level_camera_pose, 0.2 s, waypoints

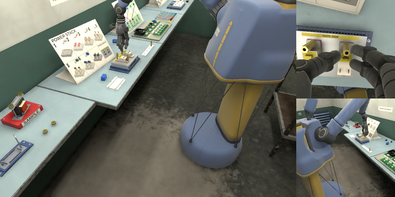R -165 649 1374, 1 100 0, 32 0 95, 17, tips 0 -20 177, 15 19 178, -15 19 178. Base. Camera 1579, 2 63 77, 100 -3 0
R459662594501600500532500595017t500500500i500500500m500500500 B500500500

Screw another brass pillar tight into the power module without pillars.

R459662594501600500490500600016t500499500
